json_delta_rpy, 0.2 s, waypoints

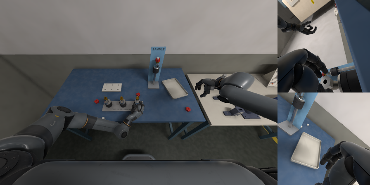R 501 -400 223, 0 1 -100, 100 0 0, 43, tips 16 17 123, 26 77 124, 6 76 124, -13 40 67. L 487 11 90, 100 0 0, 0 92 -40, 36, tips 17 -21 124, 26 -73 125, 6 -73 125, -13 -41 66. Base. Head 0 52. Camera 126 0 697, 62 0 -79, 0 -100 0

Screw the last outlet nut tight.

{"right": {"position": {"x": -0.3, "y": -0.1, "z": 0.1}, "grip": 0.45, "thumb": {"thumb_x": 0.3, "thumb_y": -0.6, "thumb_z": 0.2}, "index": {"index_x": -0.1, "index_y": 0.0, "index_z": 0.0}, "ring": {"ring_x": -0.1, "ring_y": 0.0, "ring_z": -0.5}}, "left": {"position": {"x": 0.2, "y": 0.9, "z": -1.0}, "rotation": {"roll": -0.5, "pitch": -0.2, "yaw": 0.3}, "thumb": {"thumb_x": 0.2, "thumb_y": -0.1, "thumb_z": 0.0}, "index": {"index_x": -0.5, "index_y": -0.1, "index_z": 0.0}, "middle": {"middle_x": 0.0, "middle_y": 0.6, "middle_z": 0.1}, "ring": {"ring_x": -0.2, "ring_y": 0.0, "ring_z": 0.1}}, "base": {"forward": 0.0, "left": 0.1, "turn_left": 0.0}}
